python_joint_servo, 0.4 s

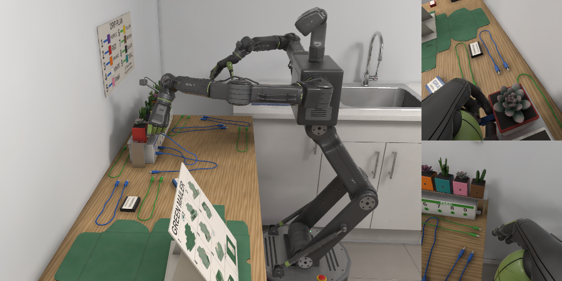R joints -3 99 14 127 -97 55 -111, 430 -299 198, 11 41 -91, 96 -27 0, 96, tips 15 -12 123, 21 106 124, 4 106 125, -13 107 122, -28 104 102. L joints 97 20 -100 47 68 -86 129, 701 264 130, 38 -18 -91, 3 -98 21, 2, tips 14 -35 106, 18 -59 109, 6 -45 63, -11 -43 56, -22 -41 51. Torso joints 432. Base. Camera 354 1709 764, 6 -91 -41, -100 -7 -1
right.servo_j([-0.046, 1.735, 0.251, 2.217, -1.685, 0.951, -1.933])
right.gripper.move(0.096)
right.move_thumb(0.015, -0.012, 0.123)
right.move_index(0.021, 0.106, 0.124)
right.move_middle(0.004, 0.106, 0.125)
right.move_ring(-0.013, 0.107, 0.122)
right.move_little(-0.028, 0.104, 0.102)
left.servo_j([1.692, 0.352, -1.737, 0.828, 1.182, -1.499, 2.254])
left.gripper.move(0.002)
left.move_thumb(0.014, -0.035, 0.106)
left.move_index(0.018, -0.059, 0.109)
left.move_middle(0.006, -0.045, 0.063)
left.move_ring(-0.011, -0.043, 0.056)
left.move_little(-0.022, -0.041, 0.051)
torso.move(0.432)
base.move(0.000, 0.000, 0.000)

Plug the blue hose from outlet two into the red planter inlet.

right.servo_j([-0.041, 1.732, 0.250, 2.219, -1.686, 0.955, -1.933])
left.servo_j([1.695, 0.357, -1.736, 0.840, 1.182, -1.503, 2.258])
left.gripper.move(0.010)
left.move_thumb(0.017, -0.030, 0.106)
left.move_index(0.017, -0.065, 0.108)
left.move_middle(0.006, -0.042, 0.071)
left.move_ring(-0.011, -0.041, 0.062)
left.move_little(-0.022, -0.040, 0.055)
